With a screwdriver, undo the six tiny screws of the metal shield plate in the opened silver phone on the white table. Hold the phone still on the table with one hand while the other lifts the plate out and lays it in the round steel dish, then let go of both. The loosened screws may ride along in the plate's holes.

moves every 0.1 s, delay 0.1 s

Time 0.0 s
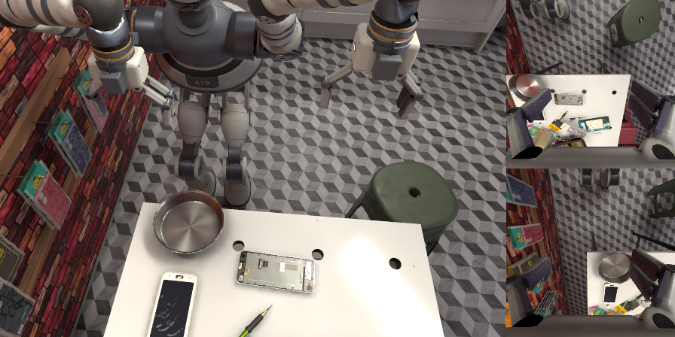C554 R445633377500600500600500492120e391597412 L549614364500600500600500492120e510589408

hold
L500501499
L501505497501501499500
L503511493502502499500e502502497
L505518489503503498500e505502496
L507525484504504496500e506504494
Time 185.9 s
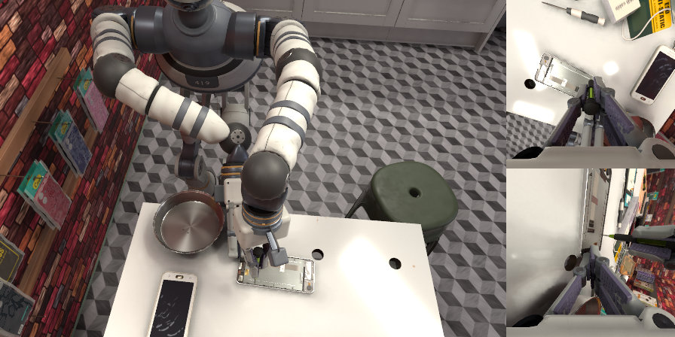C554 R495680328505555417503417445000e433626397 L504665315498599484410491458010e523615388

L499504500502443508500
L499504500502443508500e501501501
L499504500502443509500e501501500
L500504500501443509500
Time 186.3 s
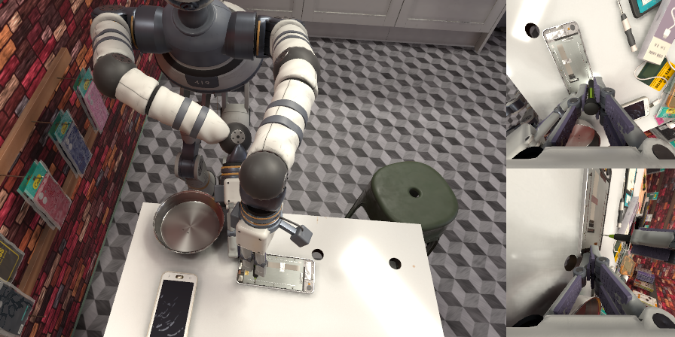C554 R495680328504555417503417445000e433626397 L504665315499599485469485406010e522615389

L499504500501443509500
L499504499502443509500
L499504499502443509500
L499504499502443509500
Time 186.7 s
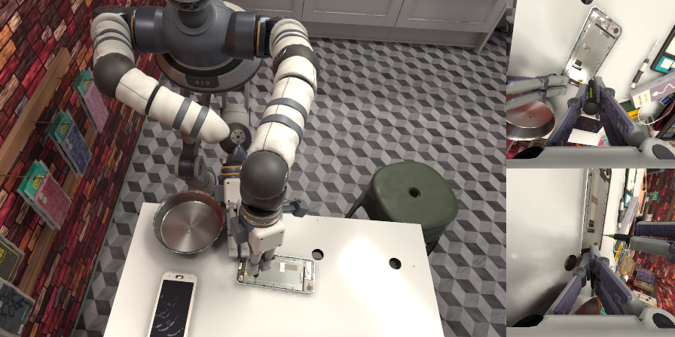C554 R495680328504555417503417445000e433626397 L504665315498599485548488413010e522614389

L499504499502443508500
L499504499502442509500
L499504499501443509500
L500504499501443509500
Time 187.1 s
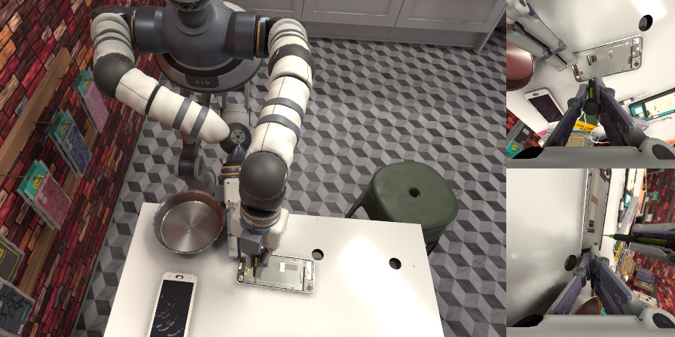C554 R495680328504555417503417445000e433626397 L504665315498599485596498474010e520614389

L500504498502443509500
L500504498502443509500
L500504498502443508500
L500504499501443508500
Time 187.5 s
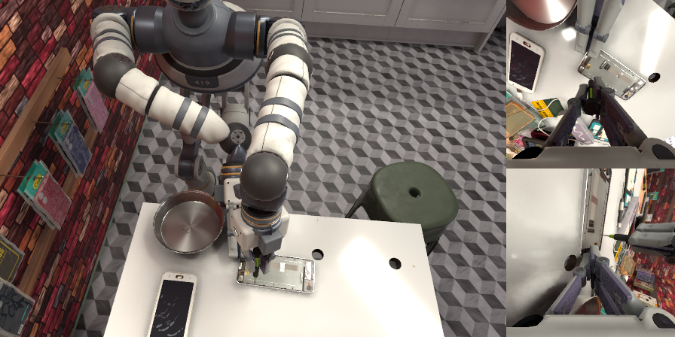C554 R495680328504555417503417445000e433626397 L504664315498599485585510551010e518613389

L500504499501443508500e500500499
L501504499501442509500
L501504498502443509500
L501504499502443509500
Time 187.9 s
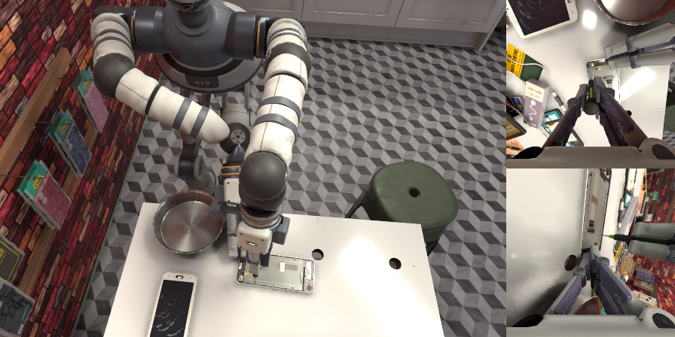C554 R495680328504555417503417445000e433626397 L504664315498599484522516596010e518613390

L500504499502442508500
L501504499501443508500
L501504499502442508500
L501504500501447508500
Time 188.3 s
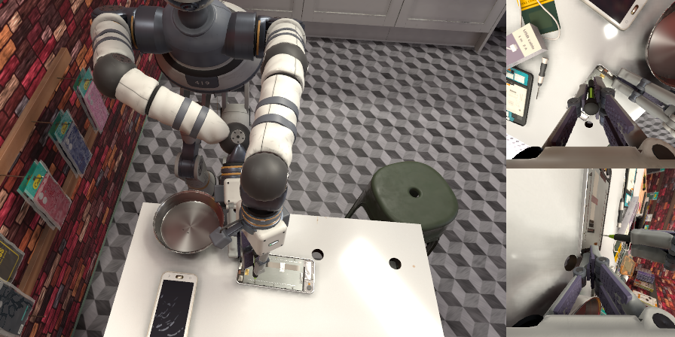C554 R495680328505555417503417445000e433626397 L504664315498599485444512582010e516613390

L500502500501465505500
L500499500501489501500
L500499499500519496500
L499499499499543493500
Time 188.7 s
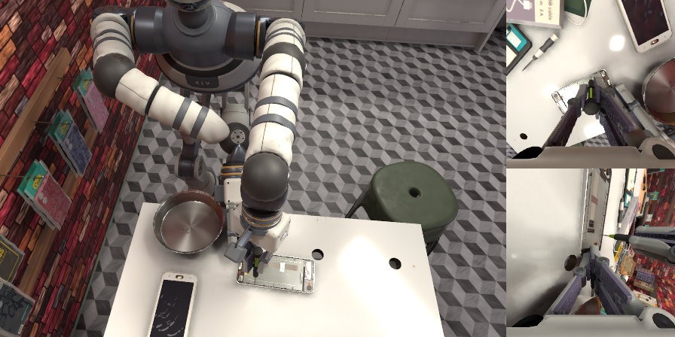C554 R495680328504555417503417445000e433626397 L504664315498599485418507557010e516613390

L500500499499554492500
R500503500 L500500499499557492500
L500501500499558491500
R500504500 L499500500499557491500
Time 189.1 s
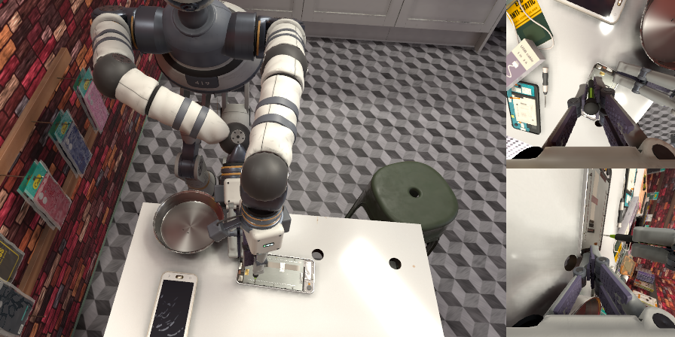C554 R495680328504556417504417445000e433626397 L504664314498599485482515597010e516613389

L499500500499556491500
L500501500499557492500
L500501500499557492500
L499500500499558491500
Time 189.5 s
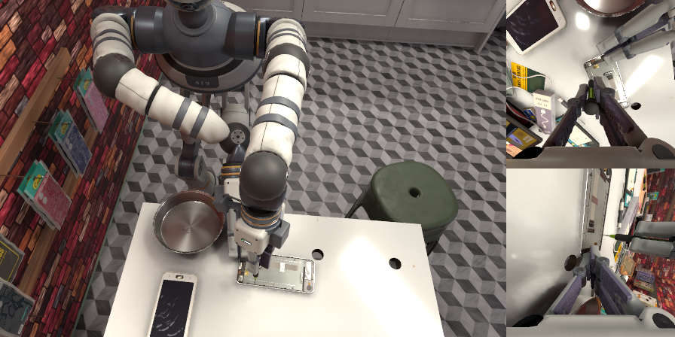C554 R495680328504555417504417445000e433626397 L504664315498599485560514579010e517613389

L499500500499557491500
L500501500499557491500
L501501500499556491500
L500500500499558491500
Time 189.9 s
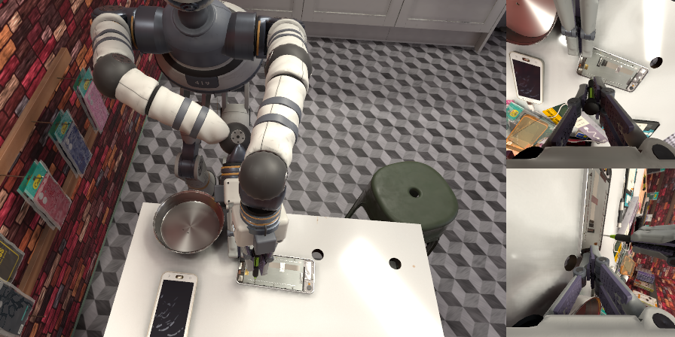C554 R495680328505555417504417445000e433626397 L504664315498599485599504510010e518613389

L500500500499557491500
L500501500499557491500e507502499
L501501500499557492500
L501500500499557492500
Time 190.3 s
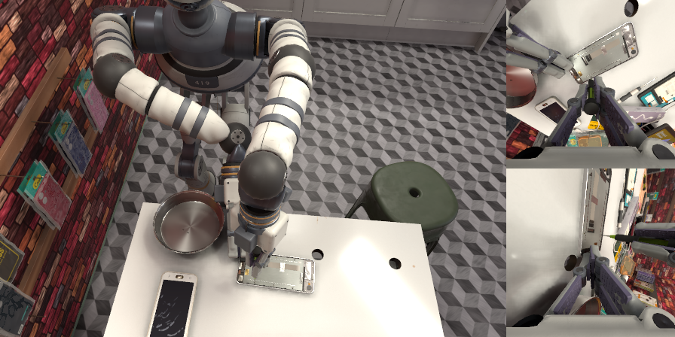C554 R495680328505555417504417445000e433626397 L504664315498599485575491434010e520614389

L501500500499557491500
L500500500499557491500
L500501499499557491500
L500501499499557491500
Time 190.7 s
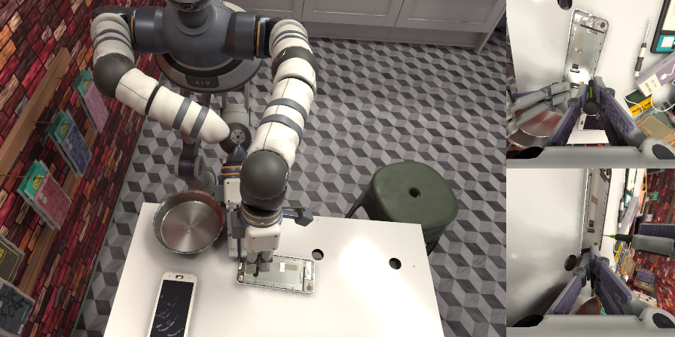C554 R495680328505555417504417445000e433626397 L504664315498599485503485401010e522614389

L501501499499557491500
L501500499499557492500
L501500499499557492500
L500500499499558491500
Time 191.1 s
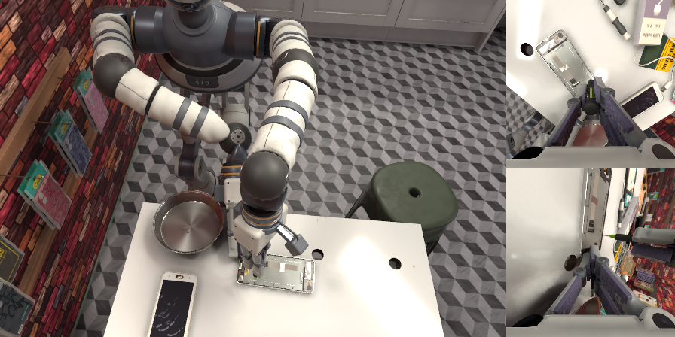C554 R495680328505555417504417445000e433626397 L504664315498599485428488431010e522615388

L500501499498557491500
L500501499499553492500
L500502499499534495500
L500503499500514498500
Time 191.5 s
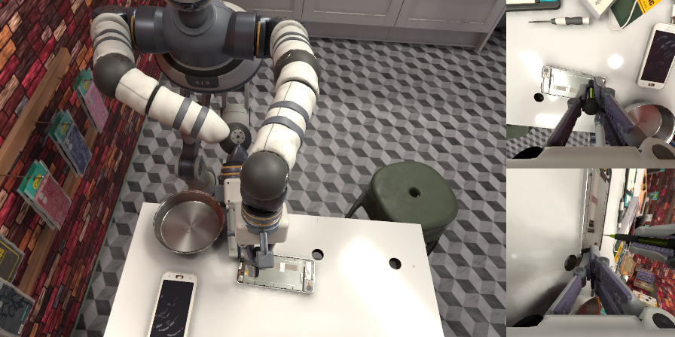C554 R495680328504555417504417445000e433626397 L504664315498599485400498501010e523616388

L500503499
L500504499
hold
hold
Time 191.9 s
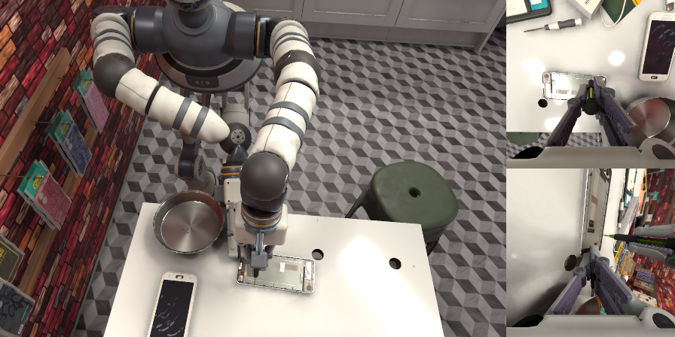C554 R495680328505555417503417445000e433626397 L504664315498599485400499506010e523616388

hold
L500504500501477504500
L500504500501455507500
L500504500502443509500
L500504500502443509500
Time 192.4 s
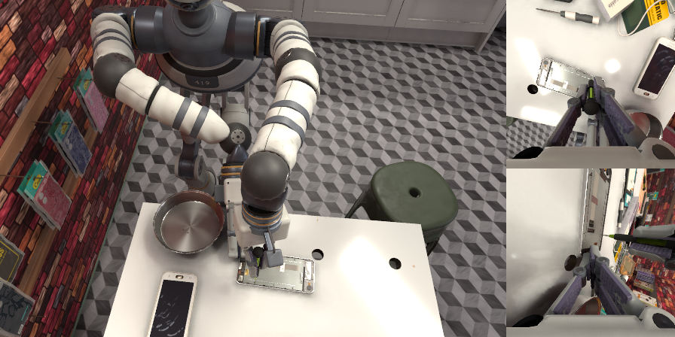C554 R495680328505555417503417445000e433626397 L504664315498599484406493467010e523615388

L499504500502442509500e501501500
L499504500502441508500
L499504500502442509500
L499504500501442509500
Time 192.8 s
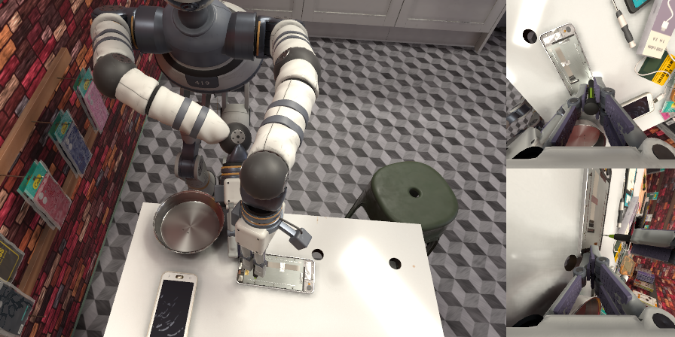C554 R495680328505555417503417445000e433626397 L504664315498599485461485409010e523615389

L499504500501441509500
L499504499502442509500
L499504499502442509500
L499504499502443509500
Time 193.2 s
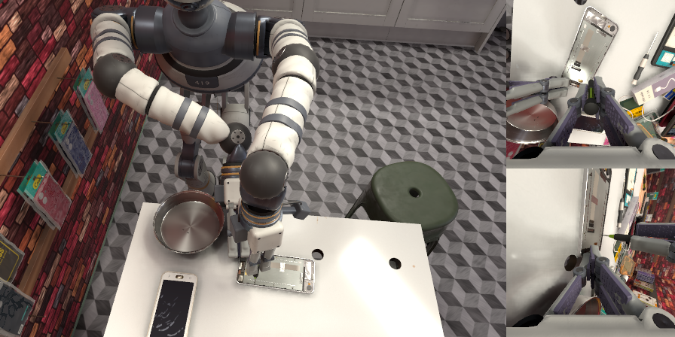C554 R495680328504555417503417445000e433626397 L504664315498599485541487410010e522613389

L499504499502442509500
L500504499502441509500
L499504499502441509500
L500504499502442509500
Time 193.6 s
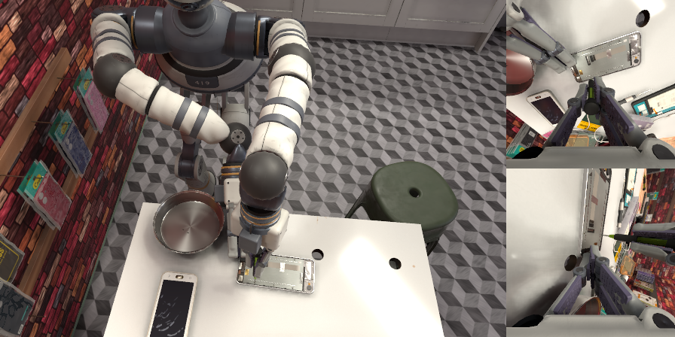C554 R495680328504555417503417445000e433626397 L504664315498599485595497468010e520613389

L500504498502442509500
L500504498502441509500
L500504499501442508500
L500504499501441508500
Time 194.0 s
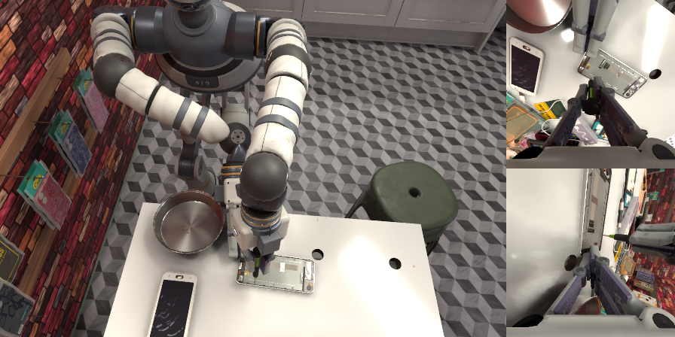C554 R495680328504555417503417445000e433626397 L504664315498599485583510555010e518613390

L500504499502442509500
L501504498502442509500e500505498
L501504499502442509500
L501504499502442509500
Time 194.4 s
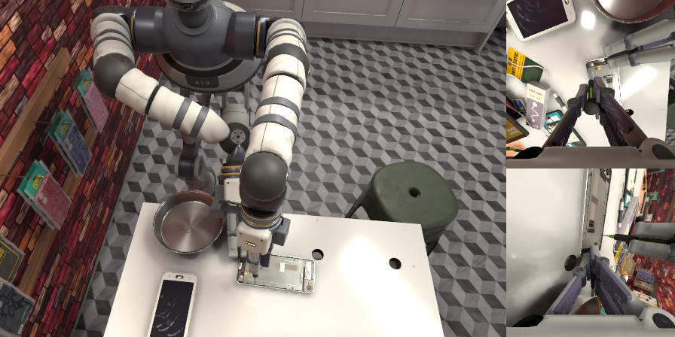C554 R495680328505555417503417445000e433626397 L504664315498599485515515598010e517613389

L501504499502442508500
L500504500502441508500
L500504500501441508500
L501504500501446508500
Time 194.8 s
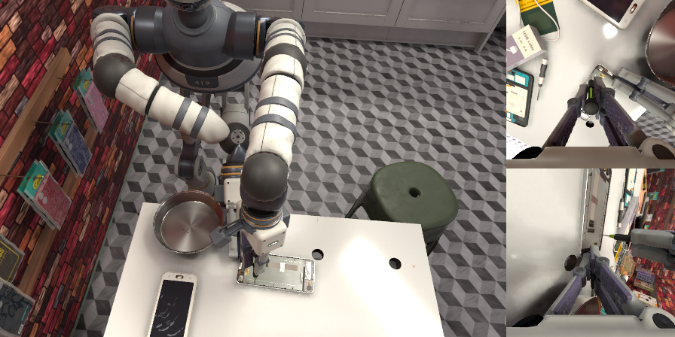C554 R495680328504555417503417445000e433626397 L504664315498599485446512583010e516613390

L500501500501465505500
L500499499501489502500
L500499499500519497500
L500499499499542493500
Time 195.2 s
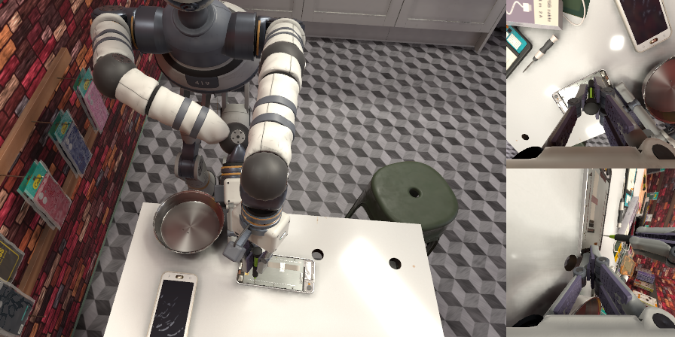C554 R495680328505555417503417445000e433626397 L504664315498599485419507559010e515613390

R500503500 L500500500499554491500
L500500499499557491500
R500504500 L499500499500558492500
L499500500499557492500
